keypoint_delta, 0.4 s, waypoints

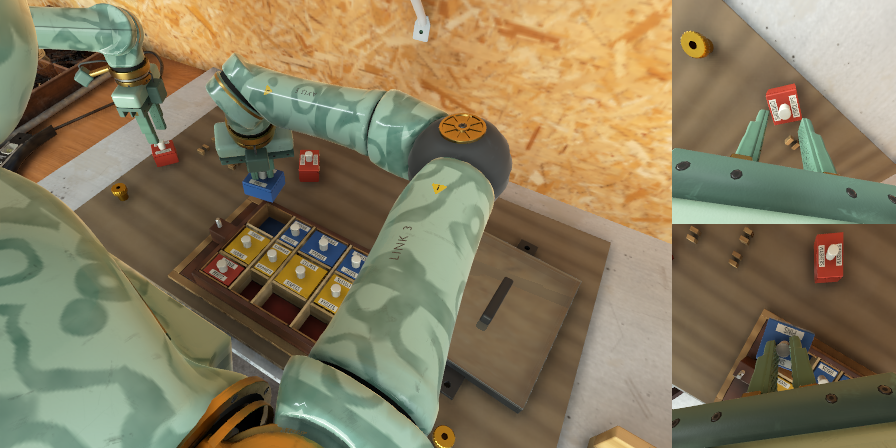R -127 499 523, -6 95 31, 98 0 18, 15. L -371 548 691, 0 100 0, 7 0 100, 36. Base. Camera 639, 0 78 63, 100 0 0

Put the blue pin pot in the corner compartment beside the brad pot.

R500521458520501506509501493 L500500500 B500500500
